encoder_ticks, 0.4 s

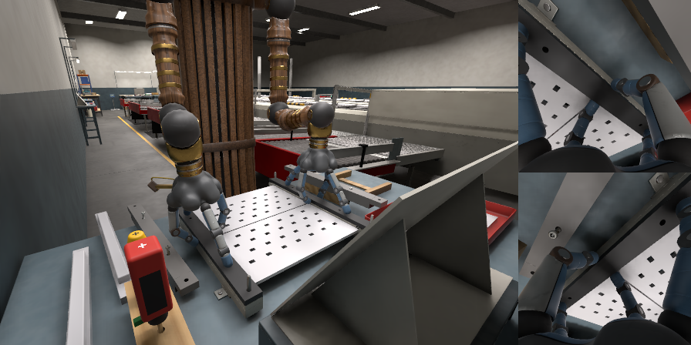R joints -1 8 4 91 6 -100 -102, 591 -235 54, -2 11 -99, -18 98 11, 37, tips 0 -28 179, 135 1 165, 0 28 178, -134 0 166. L joints -1 -2 -9 103 1 -99 -70, 518 159 54, 2 -2 -100, -18 98 -3, 36, tips 0 29 179, 139 1 162, 0 -26 177, -135 2 167. Torso joints 573. Base. Camera 1144 -321 420, -86 38 -33, 40 92 0
2038,2134,2094,3089,2111,909,882,37,0,-28,179,135,1,165,0,28,178,-134,0,166,2039,2021,1949,3221,2057,920,1252,36,0,29,179,139,1,162,0,-26,177,-135,2,167,573,0,0,2048

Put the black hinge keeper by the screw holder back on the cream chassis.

2038,2134,2094,3087,2112,910,881,41,0,-30,179,134,0,166,0,30,178,-134,0,167,2038,2022,1947,3215,2051,922,1253,52,0,37,178,141,0,161,0,-37,178,-137,1,166,572,0,0,2048
